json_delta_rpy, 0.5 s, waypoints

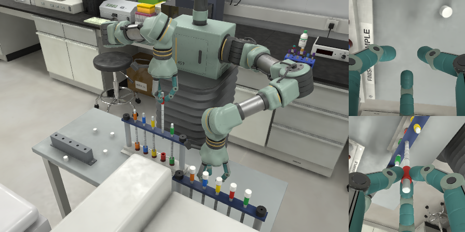R 465 91 317, 1 0 -100, -100 0 -1, 8, tips 0 -13 146, 11 6 146, -9 5 146. L 519 317 99, 0 0 -100, -78 -62 0, 32, tips 0 24 146, 21 -12 146, -21 -12 146. Base. Camera 1181 557 831, -71 -42 -57, -51 86 1

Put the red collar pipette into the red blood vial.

{"right": {"position": {"x": 0.0, "y": 0.0, "z": -90.0}, "rotation": {"roll": 0.2, "pitch": 0.8, "yaw": -0.1}, "grip": 0.00, "thumb": {"thumb_x": 0.0, "thumb_y": 7.2, "thumb_z": -3.3}, "index": {"index_x": -9.2, "index_y": -5.9, "index_z": -5.1}, "middle": {"middle_x": 9.0, "middle_y": -5.0, "middle_z": -5.1}}, "left": {"position": {"x": 1.1, "y": 0.7, "z": -0.5}, "thumb": {"thumb_x": 0.0, "thumb_y": 0.1, "thumb_z": 0.0}, "index": {"index_x": 0.0, "index_y": -0.1, "index_z": -0.1}, "middle": {"middle_x": -0.1, "middle_y": -0.2, "middle_z": 0.0}}, "base": {"forward": 0.3, "left": 0.1, "turn_left": 0.0}}
